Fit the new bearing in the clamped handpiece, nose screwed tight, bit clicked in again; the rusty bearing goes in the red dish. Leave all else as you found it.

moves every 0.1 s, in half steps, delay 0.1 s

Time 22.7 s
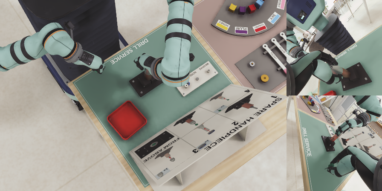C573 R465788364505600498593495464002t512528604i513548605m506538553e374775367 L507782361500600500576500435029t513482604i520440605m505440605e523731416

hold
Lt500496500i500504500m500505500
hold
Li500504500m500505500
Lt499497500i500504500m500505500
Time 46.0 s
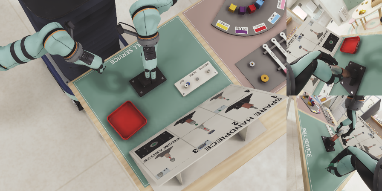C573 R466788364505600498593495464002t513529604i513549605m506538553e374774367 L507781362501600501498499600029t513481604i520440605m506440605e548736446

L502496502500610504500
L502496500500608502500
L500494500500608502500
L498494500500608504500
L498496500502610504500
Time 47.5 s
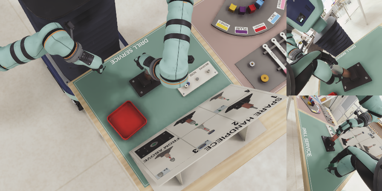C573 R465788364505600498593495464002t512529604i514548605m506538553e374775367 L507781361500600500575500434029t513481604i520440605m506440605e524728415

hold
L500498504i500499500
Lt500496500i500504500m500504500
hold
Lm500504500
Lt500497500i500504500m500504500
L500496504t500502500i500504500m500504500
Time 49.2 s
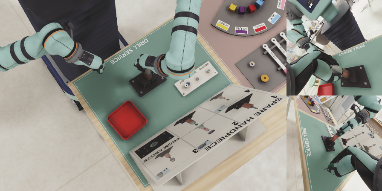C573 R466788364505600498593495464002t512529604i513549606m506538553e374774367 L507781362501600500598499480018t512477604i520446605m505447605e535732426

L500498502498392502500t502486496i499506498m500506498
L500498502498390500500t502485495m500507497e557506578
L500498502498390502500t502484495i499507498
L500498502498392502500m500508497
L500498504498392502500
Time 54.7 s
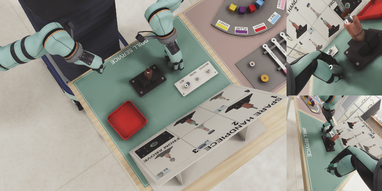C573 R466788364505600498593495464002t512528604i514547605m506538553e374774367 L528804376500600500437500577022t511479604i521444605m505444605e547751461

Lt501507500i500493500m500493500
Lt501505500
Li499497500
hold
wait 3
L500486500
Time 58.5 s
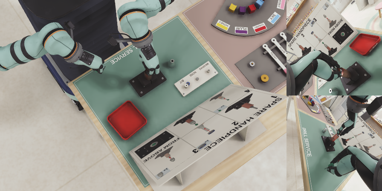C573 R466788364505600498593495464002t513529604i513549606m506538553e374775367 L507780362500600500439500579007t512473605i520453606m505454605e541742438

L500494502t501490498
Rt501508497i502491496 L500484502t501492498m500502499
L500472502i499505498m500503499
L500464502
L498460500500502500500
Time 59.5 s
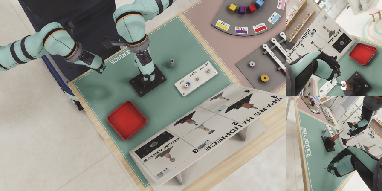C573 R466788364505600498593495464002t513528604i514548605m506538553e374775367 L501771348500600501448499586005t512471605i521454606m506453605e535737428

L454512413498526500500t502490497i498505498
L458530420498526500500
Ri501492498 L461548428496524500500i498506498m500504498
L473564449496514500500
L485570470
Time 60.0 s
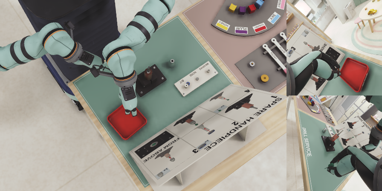C573 R465788364505600498593495464002t513529604i514548605m506538553e374775367 L491783327500600501467499594004t512470604i520454606m505453605e518738416

L493556489e476516496
L498536500
L502516502t502492498m500503499
L502504504t502494498i499505498
L500498504
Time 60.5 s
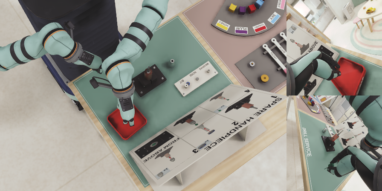C573 R465788364505600498593495464002t513529604i514548605m506538553e374774367 L490792325500600500467500594004t512470605i520454606m505453605e515741415

hold
L500498502m500502499
L500510502
L500524502
L500536504
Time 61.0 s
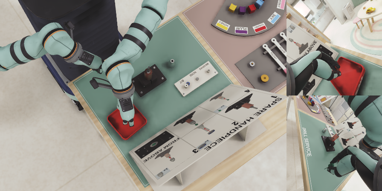C573 R465788364505600498593495464002t513529604i514548605m506538553e374774367 L490795325500600500467500594005t512471604i521454606m505453605e514742415

L500540504
L502532504
L502520502t501494499i499503499
L500510502t500498500i500501500m500501500
Lt500501500i500499500m500499500
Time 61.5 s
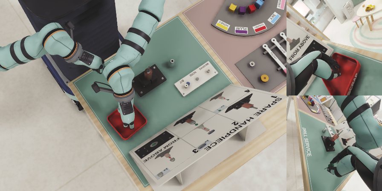C573 R465788364505600498593495464002t513529604i514548605m506538553e374774367 L490803325500600500467500594005t512471605i521453606m505453605e511745416

Lt500501500i500499500m500498500
Lt500502500i500498500m500498500
Lt500502500i500498500m500497500
Lt500505500i500494500m500495500
Lt501503500
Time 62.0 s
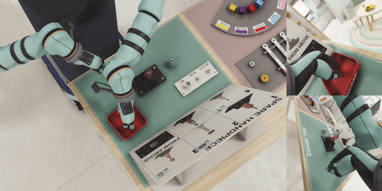C573 R465788364505600498593495464002t513529604i514548605m506538553e374774367 L490803325500600500467500594012t512474605i521450606m505449605e511745416

Lt501501500i499495500
hold
L500494504t500500499m500498500
L500486504t500503500i500497500m500496500
L502474502t500503500m500497500
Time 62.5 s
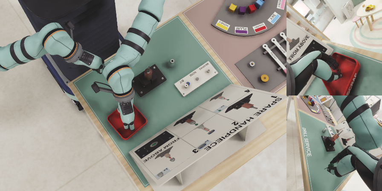C573 R465788364505600498593495464002t513529604i514548605m506538553e374774367 L490802325500600500467500594019t513476604i520445606m505445605e511745416

L502458502
L500446504
L500452504
L500468502
L500482502
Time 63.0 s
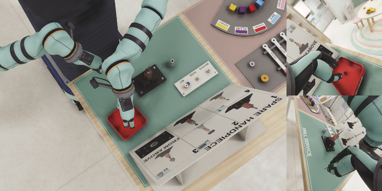C573 R465788364505600498593495464002t513529604i514548605m506538553e374774367 L490792325500600500467500594023t513478605i520443606m505443606e514742415

L500492502500502500500
hold
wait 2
Lt500504501i500495501m500503498
Lt500513502i498485502m499514488
Lt500524500i497475500m499518474
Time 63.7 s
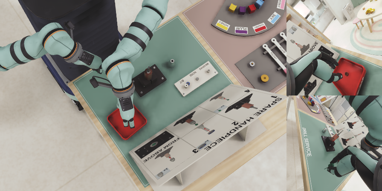C573 R465788364505600498593495464002t513529604i514548605m506538553e374774367 L490791325500600500468500595025t513480605i520440607m505445604e515741415

Lt500527498i494475497m500516465
Lt500521497i494483496m501507471
Lm501502486
Lm500501495
Lm500500497
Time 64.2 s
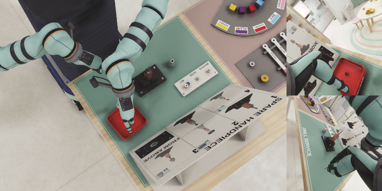C573 R465788364505600498593495464002t513529604i514548605m506538553e374774367 L490791325500600500468500595059t513510603i513412604m505464566e515741415

hold
hold
Lm500500499
Rt502508498i501491496 L507496507500498500500t500492500i500509499
L519494514500496500500t500488497i500515492e519496508
L538490526500494500500t500485490i500516488e536498520
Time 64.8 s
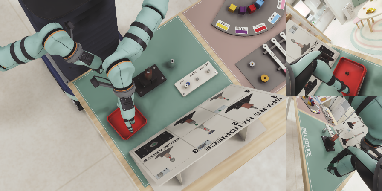C573 R465788364505600498593495464002t514528604i514548605m506538553e374775367 L492791326500600500466500594048t513504603i513421603m505464563e517741416

L560488540500492500500t500487487i500511488e555504535
L579492552500490500500t501489490i501510494e566506547
L589496557500488500500t501489495i501510498e567506555
L593496559500486500500t501489498e562504560
Ri501493498 L592498561500486500500t500495499i500505500e558500562
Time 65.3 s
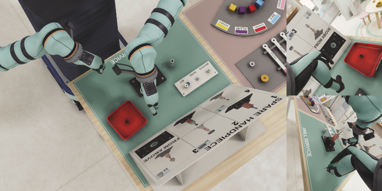C573 R466788364505600498593495464002t514528604i514547605m506538553e374775367 L513790340500600499457501590021t514485591i514439592m505464563e534743430

L592500561500486500500i500504500
L593500559500486500500
L585510555500486498500t500499500
L576528548500488498500t501497500
L559534538500492500500t500499500i500501500
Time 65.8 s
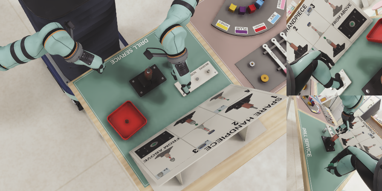C573 R466788364505600498593495464002t514528604i514548605m506538553e374774367 L537793355501600498446502584016t514481591i514443592m505464563e545743447

L536528524500494500500t500498499i500503499m500500499
L517516512t500498500i500500499m500499500
Li500501500m500499500
L500498502i500499500m500500501
hold
Li500499500
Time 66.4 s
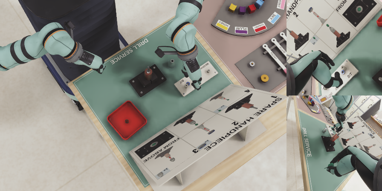C573 R466788364505600498593495464002t514528604i514548605m506538553e374774367 L542798358501600498444502583013t514479590i514443591m505463563e546745451

L498496502
hold
Rt500508498i501491497
hold
hold
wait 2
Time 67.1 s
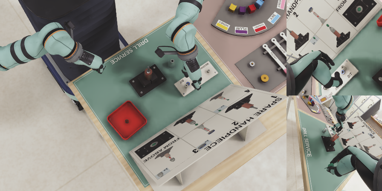C573 R466788364505600498593495464002t513528604i514548605m506538553e374774367 L542798358501600498444502583013t514479590i514443591m505463563e546745451

L498496500
hold
L498498502
hold
L498498502
L498508502500496500500
L498522502500494500500
L498530500500496500500
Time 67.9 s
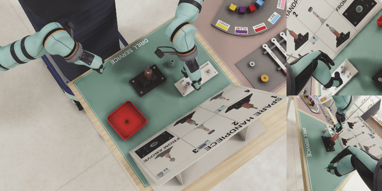C573 R466788364505600498593495464002t513528604i514548605m506538553e374774367 L542800358501600498442502582013t514479590i514443591m505463563e545746450

L500532500e491510493
L500528502
L498518502
hold
hold
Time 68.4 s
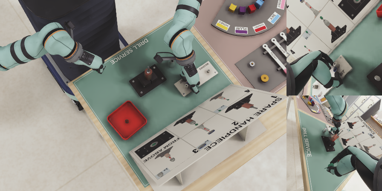C573 R466788364505600498593495464002t513528604i514548605m506538553e374774367 L542807358501600498441502581013t514478590i514443591m505463563e543748450

L500502502t501498501i500502501
Lt501496501i500504501
Li500504501
Lt501496500i501505500
L500502502i500505500
hold
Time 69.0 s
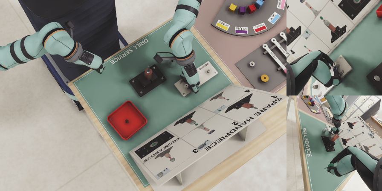C573 R465788364505600498593495464002t513528604i514548605m506538553e374774367 L542807358501600498441502581006t514474590i515447591m505464563e543749450

Lt500498501i500504501
Li500504501
Lt500500501i500500501
Lt500499499i500502499m500500499
Lt501496497i501505497m500500497
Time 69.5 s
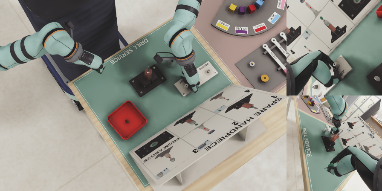C573 R465788364505600498593495464002t513528604i514548605m506538553e374774367 L542807358501600498441502581003t515473590i515451591m505464563e543749450

Lt501493496i502508496
Lm500500497
L500496504t501491497i501508497m500500497
L500488502
L500476502i501509496m500500497
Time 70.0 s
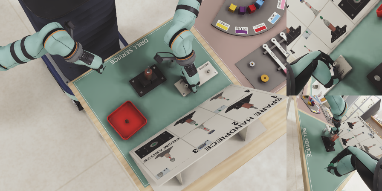C573 R466788364505600498593495464002t513528604i514548605m506538553e374774367 L542807358501600498441502581003t515473590i516452591m505463558e544748450

L498468502
L498478502
Rt500509497i501492497 Lt501490495m500500498
hold
hold
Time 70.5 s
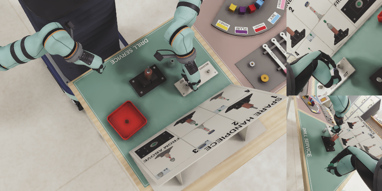C573 R466788364505600498593495464002t513528604i514548605m506538553e374774367 L542802358501600498441502581002t514473590i517452592m505463555e545747450

L498492502m500499498
L496486502
L494478503500502500500
L490470503500506500500
L488460503500508502500
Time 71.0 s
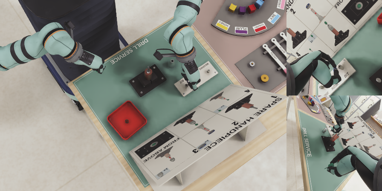C573 R466788364505600498593495464002t513528604i514548605m506538553e374774367 L541799358501600498442502582003t514473590i517452592m505462553e546745450

L486452503500508502500
L486446503500508502500
L484442502498508502500
L482440502498510502500e514468499
L482440504500510502500
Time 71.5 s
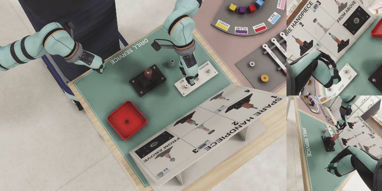C573 R466788364505600498593495464002t513528604i514548605m506538553e374774367 L537786358499600497449502586003t514472590i517452592m505462553e549738451

L477442506500512502500
L471444505500512502500t503491496
L465450505500512502500
L459456506498514502500
L451466507498516502500
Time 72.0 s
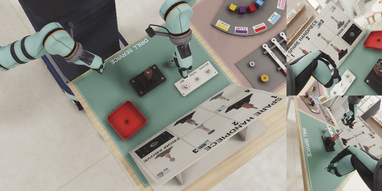C573 R466788364505600498593495464002t513528604i514548605m506538553e374774367 L529771359498600496459502591002t515472590i517452592m505462553e551732451

L445478509498516504500
L443488509498516504500
L443496509500516504500
L445504507500516502500
L451508507498514502500
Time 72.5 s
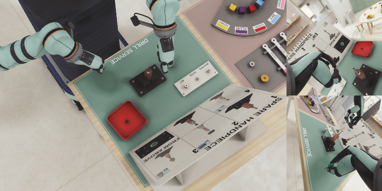C573 R466788364505600498593495464002t513528604i514548605m506538553e374774367 L514768361494600495474503596003t515472590i517452592m505462553e550733448

L465516507
L482520504500502502500
L492516503
L498510502
hold
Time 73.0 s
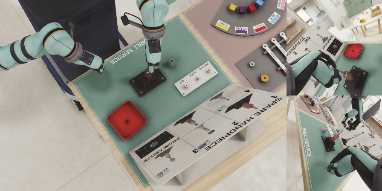C573 R466788364505600498593495464002t513528604i514548605m506538553e374774367 L508773362493600495478504598002t515472590i517452592m505462553e549737448

hold
hold
L498498502500500498500
L498498502500500496500
L500496502501500492500
L498496502501500490500
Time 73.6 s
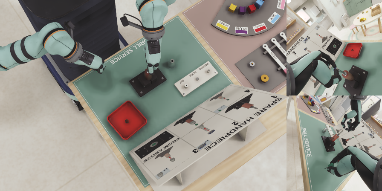C573 R466788364505600498593495464002t513528604i514548605m506538553e374774367 L508773362495600495478504598002t515472590i517452592m505462553e548736447

L498496502503500486500
L498496502504500484500
L498496502503500486500
L498496504501500488500
L498498504501500490500
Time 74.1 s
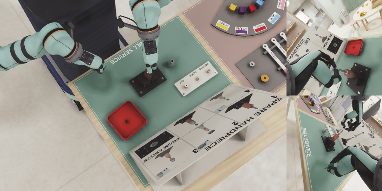C573 R466788364505600498593495464002t513528604i514548605m506538553e374774367 L508773362508600498479504598002t515472590i517452592m505462553e547735443

hold
hold
hold
L496504498
L494510495
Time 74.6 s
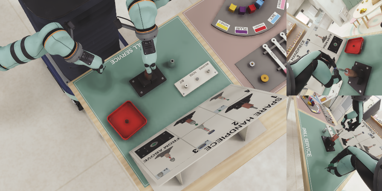C573 R466788364505600498593495464002t513528604i514548605m506538553e374774367 L508773362511599498479504598002t515472590i517452592m505462553e546735442

L496510498
L498508500
hold
L500500500
hold
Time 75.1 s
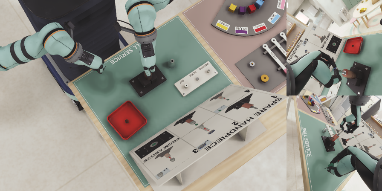C573 R466788364505600498593495464002t513528604i514548605m506538553e374774367 L507776361511599498479504598002t515472590i517452592m505462553e546736442

L502498502
L500498504
Lt503491496i501509494
L498498504
L496498502
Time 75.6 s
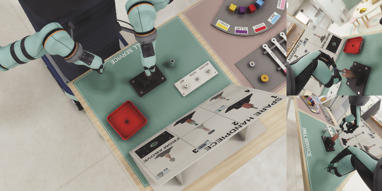C573 R466788364505600498593495464002t513528604i514548605m506538553e374774367 L508776361511599498479504598002t516472590i518453592m505462553e546737442

hold
L498496500
hold
L500498500
hold
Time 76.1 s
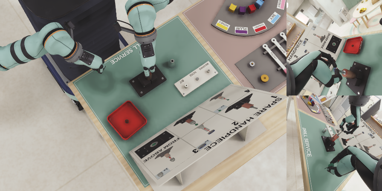C573 R466788364505600498593495464002t513528604i514548605m506538553e374774367 L507776361511599498479504598002t517473591i518453591m505462553e546737442

L500498502
hold
hold
L500500504500500502500
L500504504499500506500
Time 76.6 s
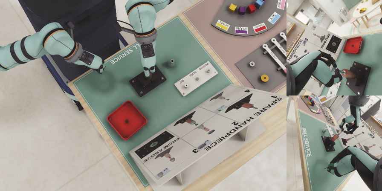C573 R466788364505600498593495464002t513528604i514548605m506538553e374774367 L507777361511599498479504598002t518473591i518453591m505462553e546737442

L500510502497500512500
L500516502496500518500
L502518502496500520500
L502516502494500518500
L500512502497500514500
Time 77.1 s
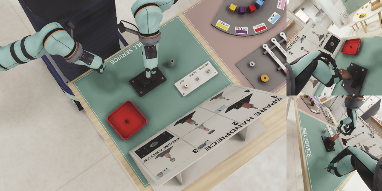C573 R466788364505600498593495464002t513528604i514548605m506538553e374774367 L507781361497600496479504598002t518473591i518453591m505462553e547741448

L500506502497500510500t501493497i499507496
L500502502t500498499i499502499
Lt500501500i500499500
Lt500502500
Lt500503500i501498500
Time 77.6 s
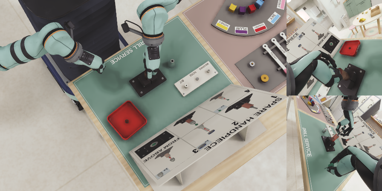C573 R465788364505600498593495464002t513528604i514548605m506538553e374774367 L507783361491599494478504598003t518473591i518453591m505462553e547742449

Lt500503500i501497500
Lt499505500i500492500m500501503
Lt498503500i498492500m500501506
Lt497502500i497494500m500501506
Lm500500505
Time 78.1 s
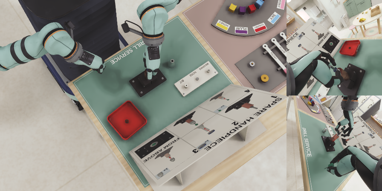C573 R466788364505600498593495464002t513528604i514548605m506538553e374774367 L507783361491599494478504598011t517478591i518445591m505464557e547742449

L500494502t498502500i498497500m500500504
L500486502t499504500i498496500
L498476502t499504500
L500464504
L502452504502500498500t499502500i499498500
